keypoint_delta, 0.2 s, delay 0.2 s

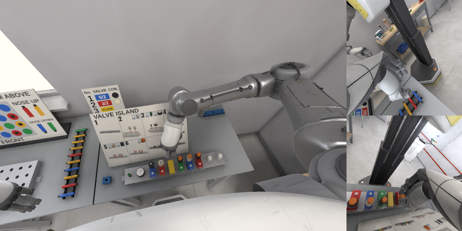R 1 574 230, 0 100 0, -35 0 -94, 9, tips 16 36 134, 26 60 135, 7 63 135, -11 47 60. L -492 551 39, 0 100 0, -98 0 18, 45, tips 14 -20 134, 26 -81 136, 6 -81 135, -11 -44 71. Base. Head -11 54. Camera 753, 0 81 58, 100 0 0

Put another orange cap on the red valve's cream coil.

R447536480494500491501499509t500513496i498495499m499494497r500499500 L500500500t500501500i500500500m500499500r500500500 B500500500 E500500
